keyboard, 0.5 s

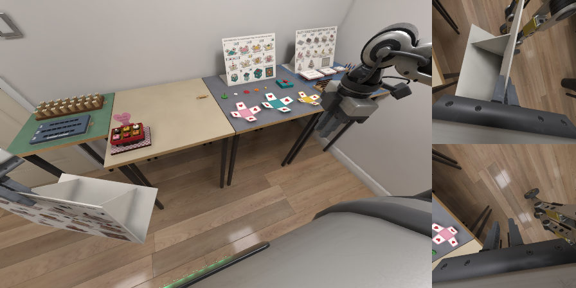R 310 295 300, 0 100 0, 1 0 -100, 20. L -447 353 121, 38 91 -18, -14 -13 -98, 3. Base. Head -20 50. Camera 1353, 0 77 64, 100 0 0

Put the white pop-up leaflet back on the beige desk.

L> d66 r106 w28 i3 q13 x3
